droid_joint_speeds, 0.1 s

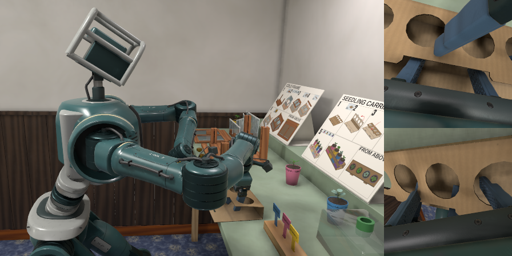R joints 89 55 -88 110 -76 71 -128, 433 -152 38, 1 42 -91, 0 -91 -42, 104. L joints 95 -6 -106 105 -134 89 -68, 423 -114 17, 72 -7 -69, -9 -100 0, 74. Torso joints 270. Base. Camera 75 -995 459, 25 94 -22, 97 -25 2

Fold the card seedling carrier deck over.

[-0.07, 0.01, 0.00, 0.03, -0.06, -0.05, 0.00, 0.05, 0.13, -0.02, 0.20, 0.26, 0.24, 0.26, 0.07, 0.33, 0.000, 0.000, 0.000, 0.00]
